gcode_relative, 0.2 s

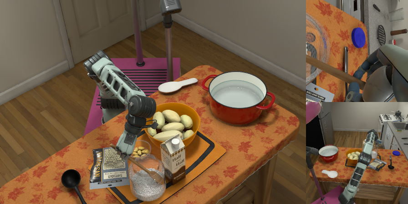R 924 94 1107, -16 -43 -89, 99 -10 -13, 1, tips 15 28 90, 15 46 92, 5 38 53, -9 36 47, -18 35 43. Camera 2018 375 2369, -74 -10 -67, -8 99 -7

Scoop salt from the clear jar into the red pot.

G91 G1 X0.0 Y0.0 Z0.0 A0.0 B0.0 C0.0 S0.0
